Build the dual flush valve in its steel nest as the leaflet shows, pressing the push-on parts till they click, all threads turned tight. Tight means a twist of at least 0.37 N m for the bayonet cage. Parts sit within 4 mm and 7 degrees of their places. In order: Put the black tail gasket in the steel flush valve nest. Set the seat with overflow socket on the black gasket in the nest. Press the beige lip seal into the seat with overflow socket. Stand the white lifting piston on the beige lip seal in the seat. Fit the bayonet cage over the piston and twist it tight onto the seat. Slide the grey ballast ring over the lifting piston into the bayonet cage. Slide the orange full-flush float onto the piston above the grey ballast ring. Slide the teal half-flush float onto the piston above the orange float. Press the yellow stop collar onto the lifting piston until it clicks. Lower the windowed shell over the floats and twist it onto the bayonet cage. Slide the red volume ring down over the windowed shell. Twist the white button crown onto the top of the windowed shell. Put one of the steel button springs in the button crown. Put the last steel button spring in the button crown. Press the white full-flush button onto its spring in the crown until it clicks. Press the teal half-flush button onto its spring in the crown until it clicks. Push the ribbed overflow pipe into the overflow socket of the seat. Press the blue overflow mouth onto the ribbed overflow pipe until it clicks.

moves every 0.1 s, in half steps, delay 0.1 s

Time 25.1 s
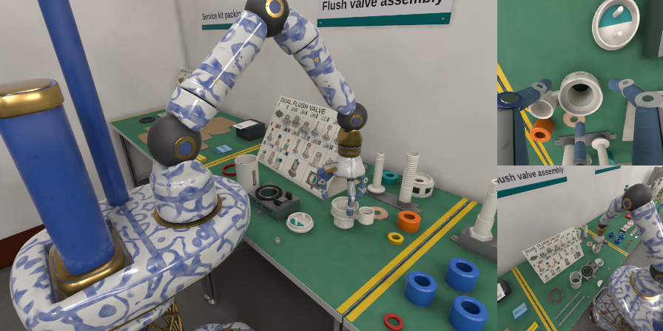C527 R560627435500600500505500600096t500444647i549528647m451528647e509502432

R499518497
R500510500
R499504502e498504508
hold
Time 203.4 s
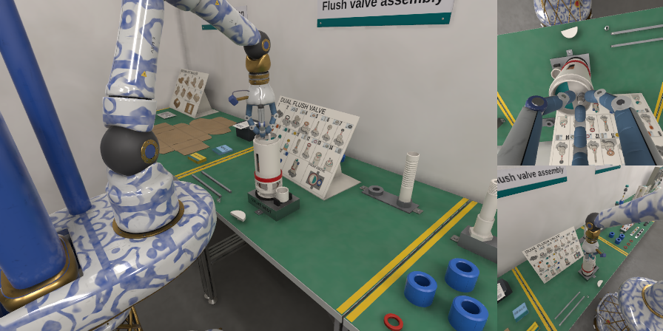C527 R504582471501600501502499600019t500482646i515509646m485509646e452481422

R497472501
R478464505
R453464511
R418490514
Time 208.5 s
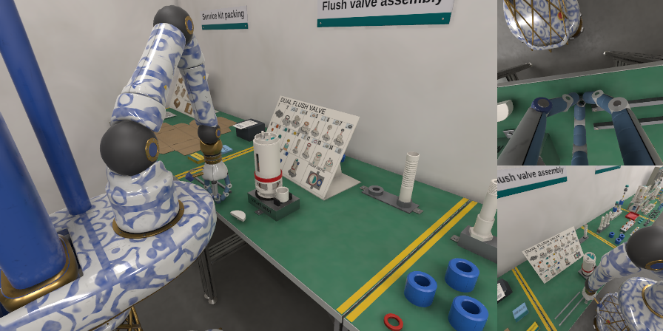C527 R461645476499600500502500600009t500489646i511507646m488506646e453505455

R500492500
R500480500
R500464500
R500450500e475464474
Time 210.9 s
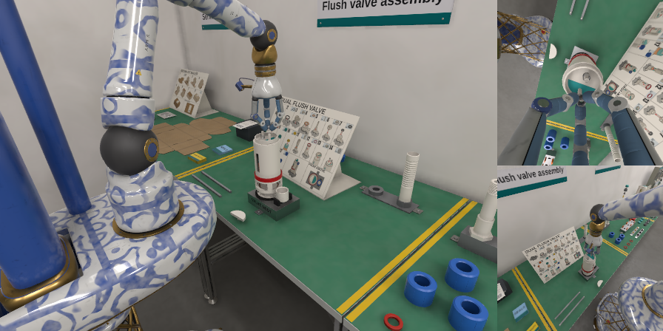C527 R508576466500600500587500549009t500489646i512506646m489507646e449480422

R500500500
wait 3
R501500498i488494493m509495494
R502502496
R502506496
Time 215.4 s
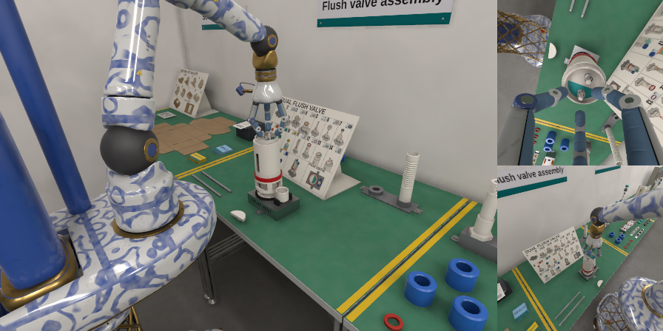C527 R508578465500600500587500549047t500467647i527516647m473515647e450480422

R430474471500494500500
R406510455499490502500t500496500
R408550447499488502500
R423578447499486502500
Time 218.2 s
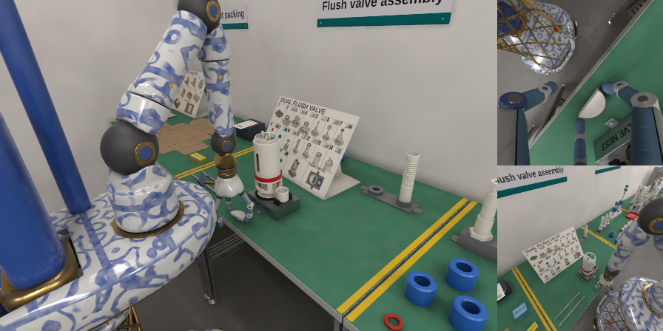C527 R476642445500600500572500569078t500453647i541523647m459523647e472498439

hold
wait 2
Ri491495501m509495501
Ri492495501m508496501
Ri492495501m508495501
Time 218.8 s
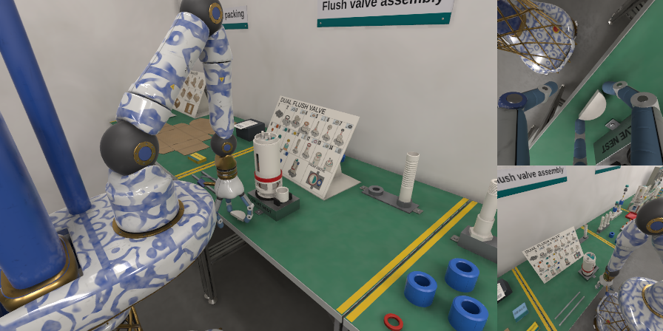C527 R476642445500600500572500569076t500453647i539523647m460523647e473499439

Ri491495500m509496500
Ri489496500m510496500
hold
Ri490498499m510498499
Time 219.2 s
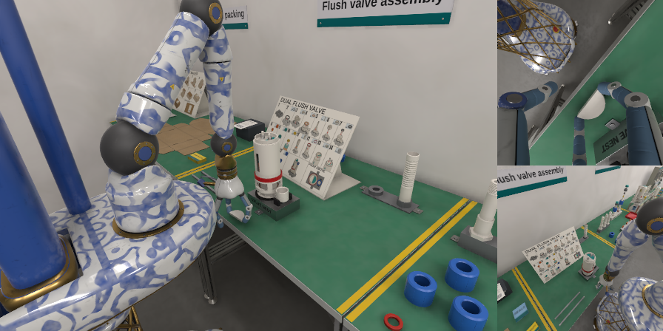C527 R476642445500600500572500569069t500453647i536518649m464519648e473499439

hold
Ri490499498
hold
hold
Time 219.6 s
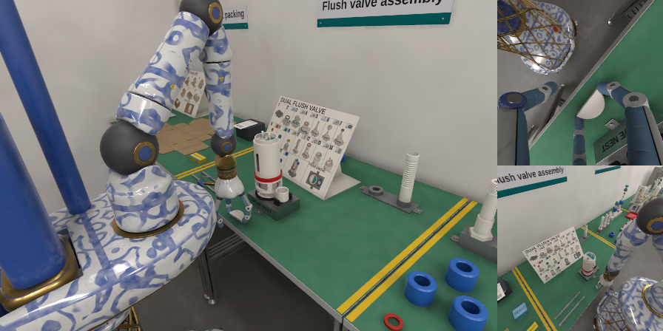C527 R476642445500600500572500569068t500453647i535518649m464518649e473499439

R500494500
R500486500
R500476500
R500464500500498500500
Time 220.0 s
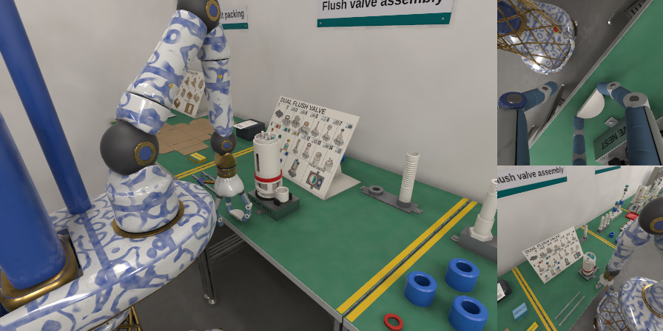C527 R476640445500600500572500569068t500453647i535518649m464518649e472498438

R502446501500490500500
R502430501500482500500
R504416502500474500500
R506406501500466500500
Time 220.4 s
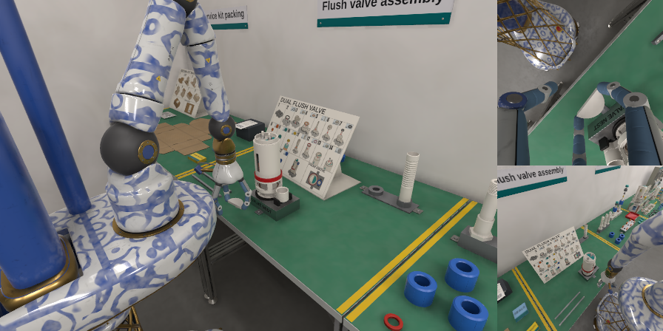C527 R476628445500600500566500575068t500453647i535518649m464518649e461489433

R510402503500458500500
R512402503498454499500
R516404503498452499500
R520406505498452499500
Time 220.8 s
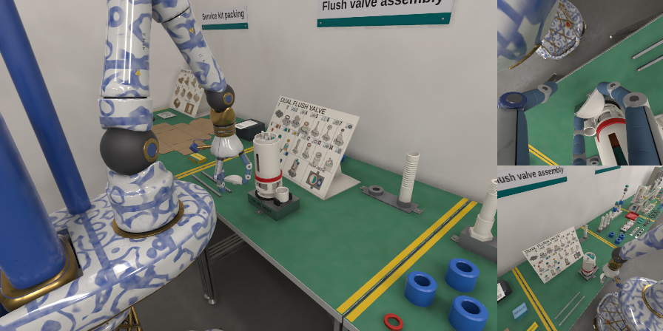C527 R478607445500600501540499592068t500453647i535518649m464518649e447478417

R526410506499450502500
R530412508499450502500
R535416510498450499500
R542418514498450499500
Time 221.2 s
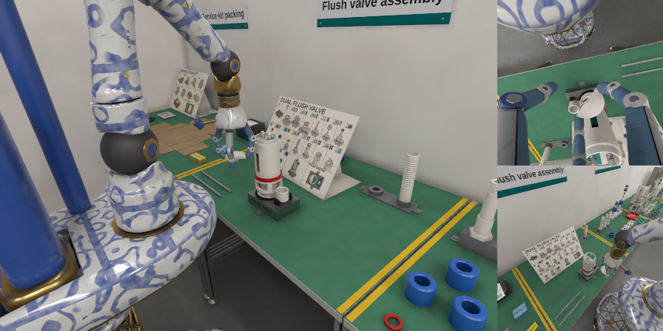C527 R483588446500600500505500600068t500453647i535518649m464518649e442474401

R551424518500450500500
R562430523500450500500
R571442532500450500500
R574456545498454499500
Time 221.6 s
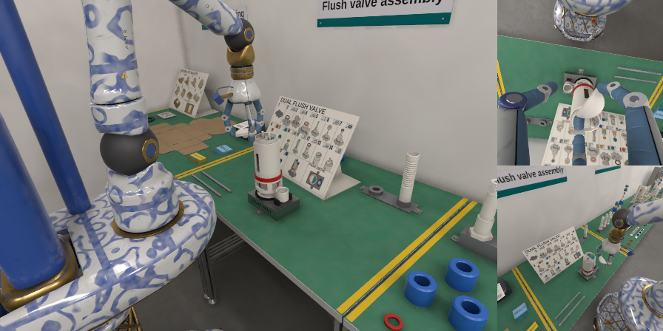C527 R494572450500600500469500595068t500453647i535518649m464518649e441474399

R570476562498460499500
R557494572501464498500
R532516562501472498500
R510532543501482498500
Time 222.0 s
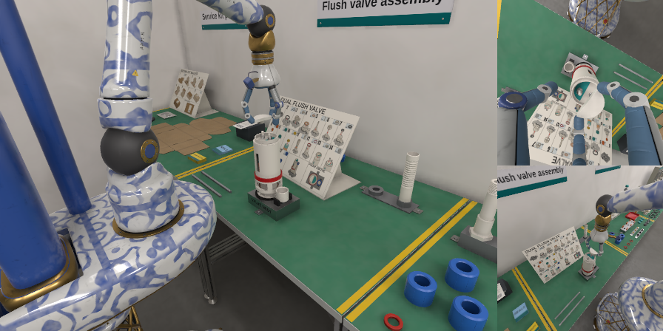C527 R507568462500600499443501582068t500453647i535518649m464518649e449477412

R500534522e504510529
R498526508
R499514502
R498506499502498501500
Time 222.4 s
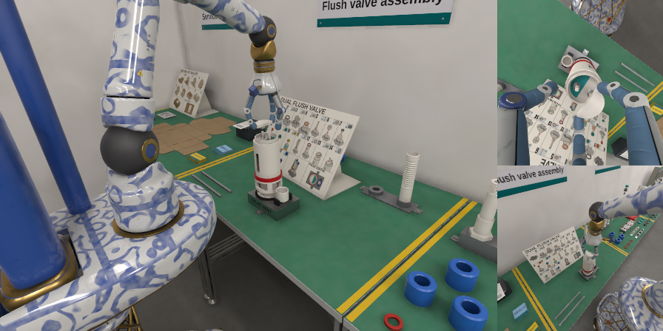C527 R507574467500600499439501579068t500453647i535518649m464518649e451479419

R500502500
R500500500500500500500
hold
hold
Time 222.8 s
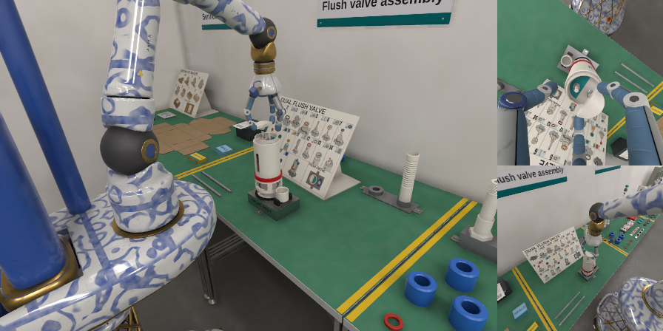C527 R507575467500600500438500579068t500453647i535518649m464518649e451480419

R501500498494500495500
R499502497489500490500
R498506499489500490500
R500508500491500491500
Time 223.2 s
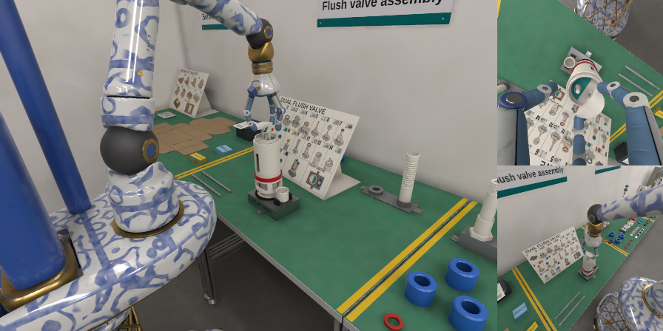C527 R507575466505600495438507578068t500453647i535518649m464518649e450480420

R501508498
R498508499
R500506500
R500504500
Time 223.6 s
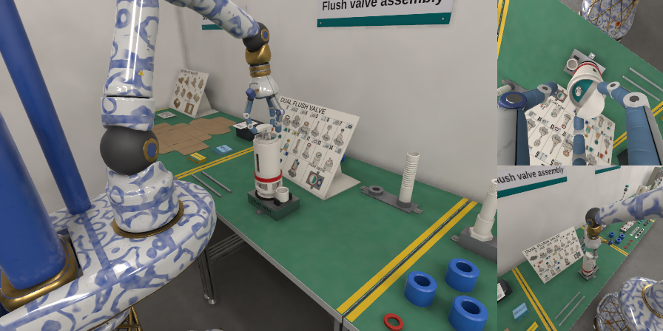C527 R508577466507599492439511578068t500453647i535518649m464518649e450480422

hold
hold
hold
Ri495499499m505499499
Ri500499500m501500500
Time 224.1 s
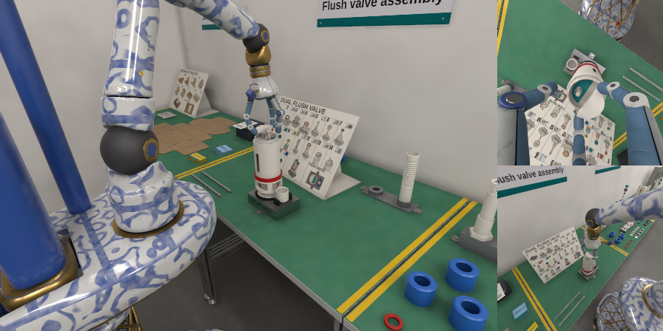C527 R507577466507599492439511578068t500453647i535518649m464518649e450480422

Rt500499500i501500500m499501500
Rt500498500i501501500m499501500
R500498500t500497500i502502500m498501500
R500494500t500496500i502502500m498501500
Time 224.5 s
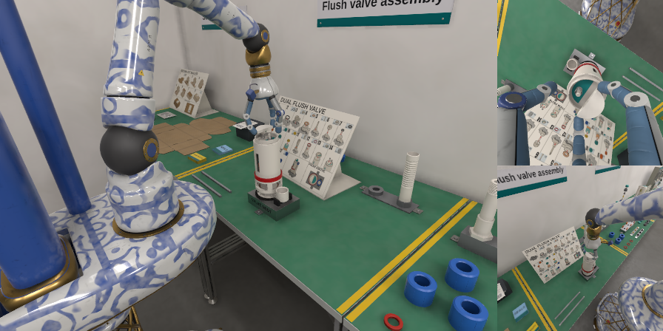C527 R508577466507599492439511578072t500452647i537518649m462519649e450480422

R500488500t500496500i505504499m495505499
R500484500t500498500i505505498m496505498
R500482500t500501500i503504498m498504498
R500484500t500503500
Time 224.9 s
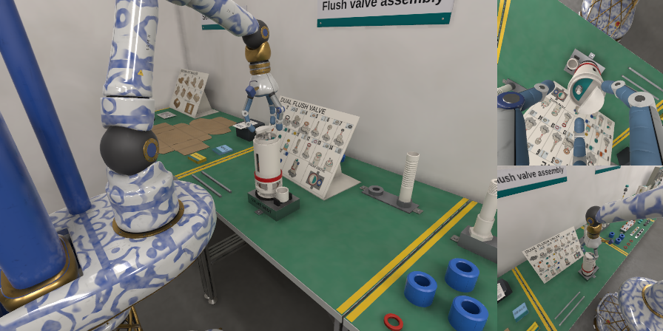C527 R507575466507599492439511578081t500448647i541522648m458523648e449480421

R500488500t500504500i500501499m501500499
R500492500i499500500
Rt500502500
hold
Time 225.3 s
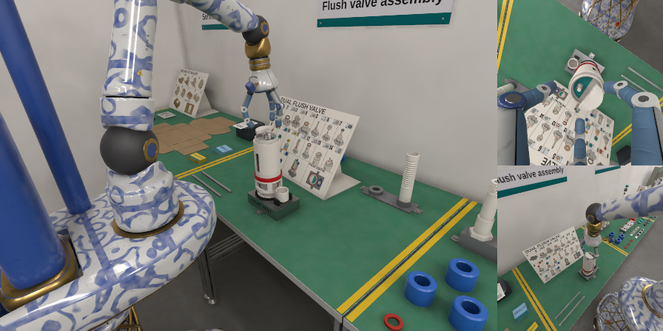C527 R508572466507599492439511578079t500452647i541524647m459523647e449479420

hold
Rt500520500i482490500m518490500
Rt500522504i487493504m512493505
Rt500522503i487492504m512493504
Rt500525498i485491501m515492501
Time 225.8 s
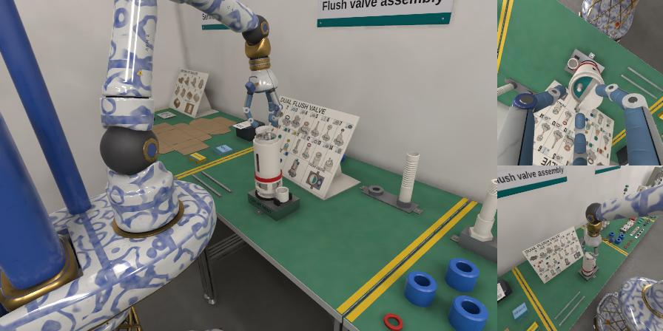C527 R508572466507599492439511578050t500470649i529517649m470517649e449479420

Rt500519497i481489498m519489498
Rt500513497i482489496m519489496
hold
hold
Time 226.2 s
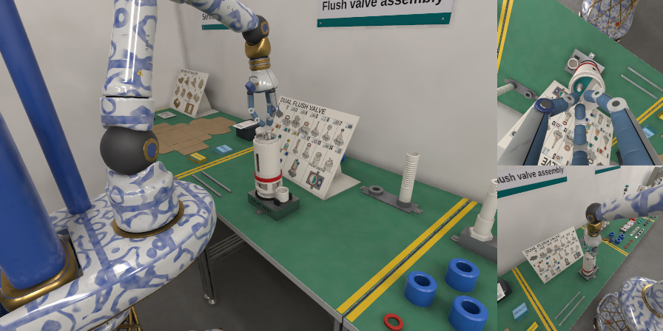C527 R508572466507599492439511578007t500491647i511506648m489507648e449479420

Ri497499499
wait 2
R496500505501500503500
R493500510505500504500
R490500515508500506500
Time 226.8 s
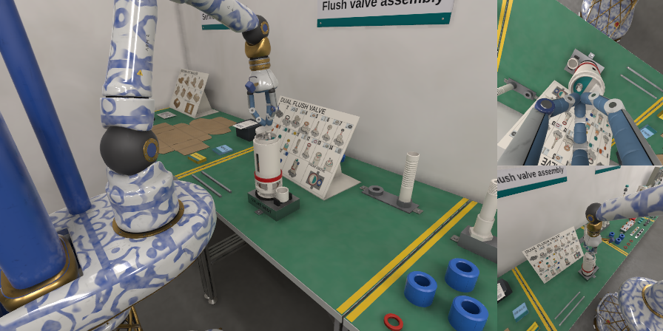C527 R507572467507599492439510578002t500492647i508505647m492505647e449479420

R490502517508500506500
R490506517507500508500
R490512515507500508500
R493516510
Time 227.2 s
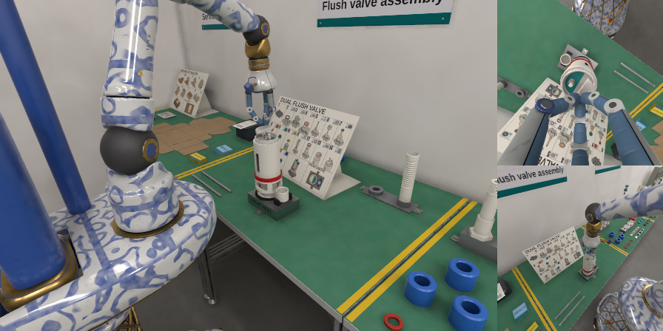C527 R505573470502600497438503579002t500492647i508505647m492505647e450480420

R496520505
R497518501502500501500
R498514499
R500518500m501500500
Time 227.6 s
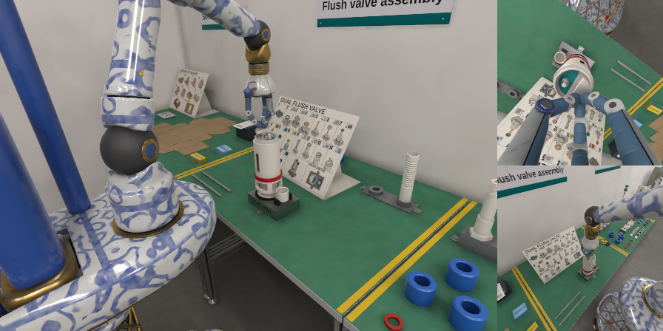C527 R504576472500600500438500579001t500492647i507504647m492504647e451480422

R500520500m501500500
Rt500499501m501500501
hold
Rt500498502i501499502m501500502
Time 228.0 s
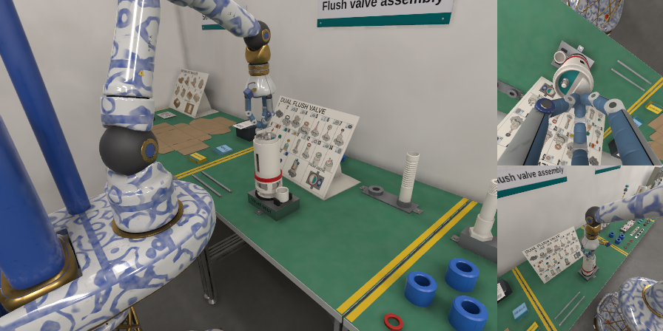C527 R504576472500600500438500579000t500493646i507504646m493504646e451480421

Rm501501502
Rt500499500i500500501m500501500
R501518498t500500499i500500499m500501500
R501512498i501501499
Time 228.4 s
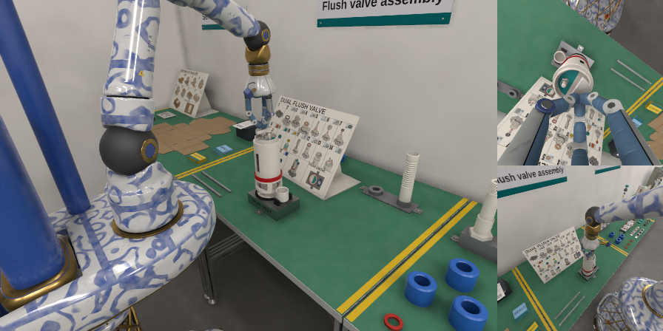C527 R504576472500600500438500579000t500492646i506503647m493503647e451480421

R500502500t500499500i502501500m499501500
R500486500t500498500i502502500m498502500
R500460500t500496500i503502500m496502500
R500440500t500491500i507505500m492505500
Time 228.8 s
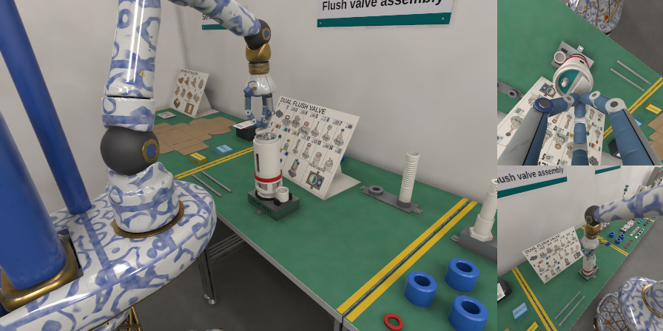C527 R504574472500600500438500579003t500490646i508505646m492505646e451480421

R500448500t500486501i512507501m488507501
R500468500t500483501i515509501m485509501
Rt500482500i517509500m483510500
R500496500t500482500i517510500m483510500
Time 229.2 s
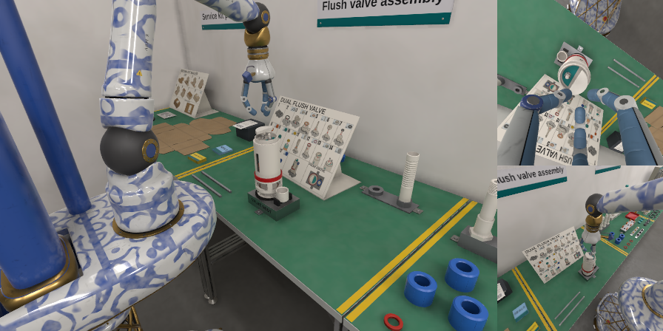C527 R504565472500600500438500579033t500474647i521512647m479512647e449479418

Rt500482500i517510500m483510500
Rt500487500m487507500
hold
B504503500
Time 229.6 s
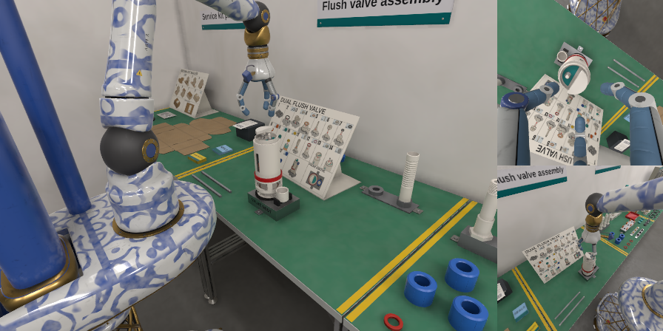C527 R504565472500600500438500579074t500455647i538522647m461522647e449479418

Ri502501500 B511507500
B519513500
B526518499
B532523499
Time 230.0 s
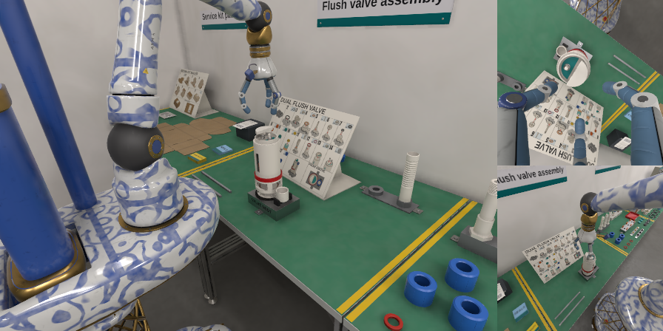C527 R506565478500600500438500579078t500453647i540524647m459523647e451479422

B537526499
B540528500
B543529500
B544530499
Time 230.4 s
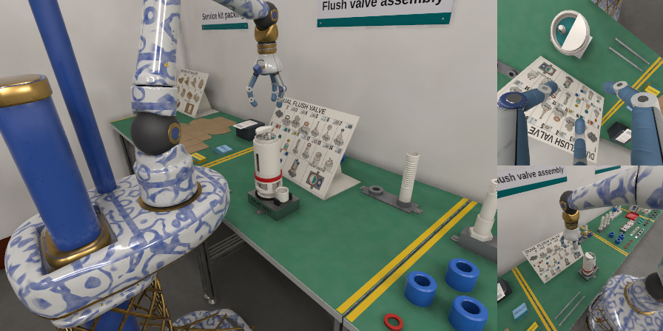C527 R512565496500600500438500579078t500453647i541524647m459523647e456479440

B543530499
B540529499
B537526500
B532523500
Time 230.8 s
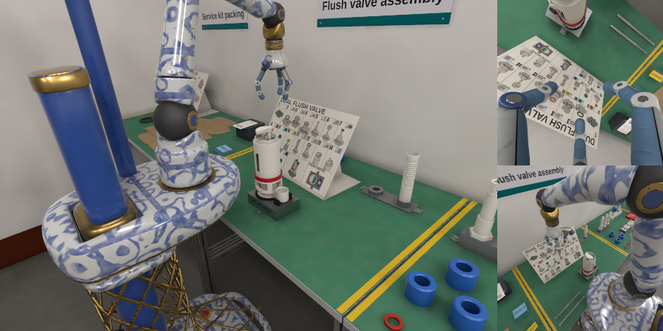C527 R519565517500600500439500579078t500453647i541524647m459523647e463479461

B526518500
B519513499
B512508499
hold
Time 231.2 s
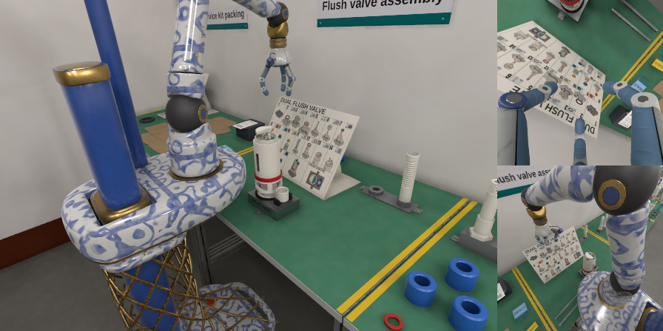C527 R523565529500600500439500579078t500453647i541524647m459523647e468479474

hold
hold
hold
hold
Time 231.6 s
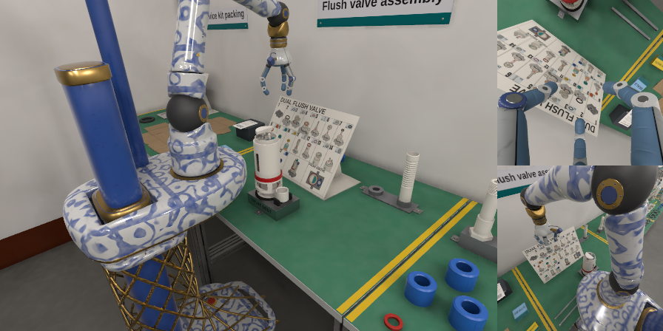C527 R523565529500600500439500579078t500453647i541524647m459523647e468479476

hold
R509488504
R521480512
R541480526500498500500
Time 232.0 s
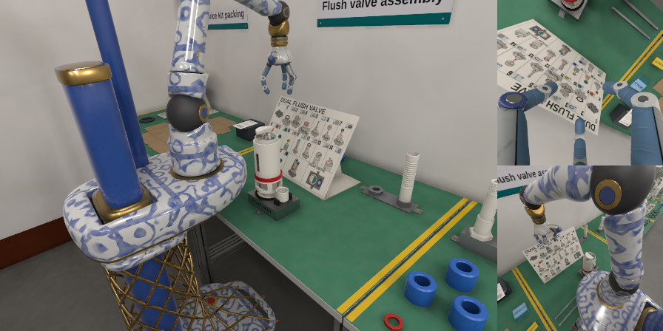C527 R524563530500600500439500579078t500453647i541524647m459523647e468479476

R563486541500496500500
R582496556501492498500
R593510566502488496500
R593524570503482495500
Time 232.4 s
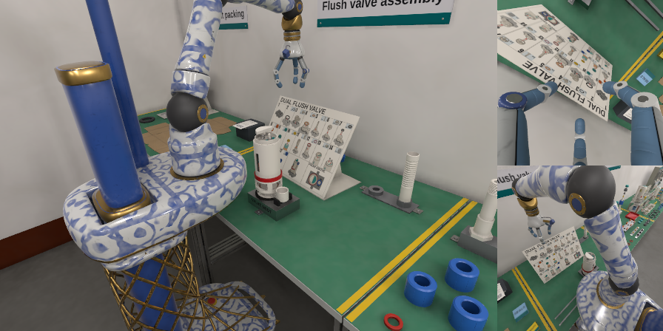C527 R538561539500600499435501576078t500453647i541524647m459523647e476485485

R590540571503480495500
R581556572503478493500
R571572569503476493500
R557588562503474493500
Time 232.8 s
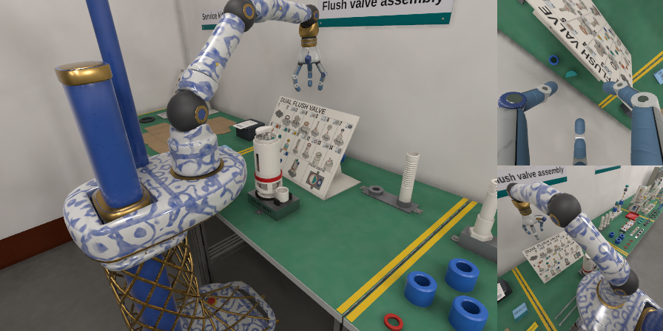C527 R557570555504600500425502566078t500453647i541524647m459523647e492502499

R548600554504474491500
R535608543502476490500
R525614536502476492500
R518618528502478492500e510560527
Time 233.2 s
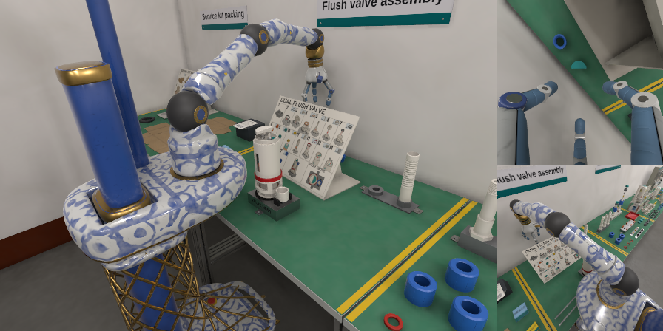C527 R566592565508600502414506551078t500453647i541524647m459523647e502520507

R512620521502480492500e504554524
R507622514502480492500e506552520
R502620510501484494500
R500604504502490496500
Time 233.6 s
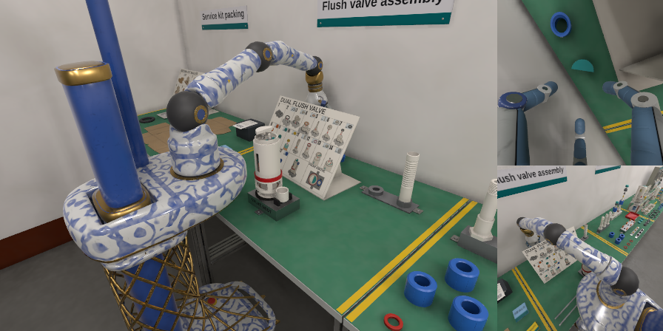C527 R568617569512599503408510538078t500453647i541524647m459523647e504534512

R499582502501494498500
R500556500
R500534500
R500518500
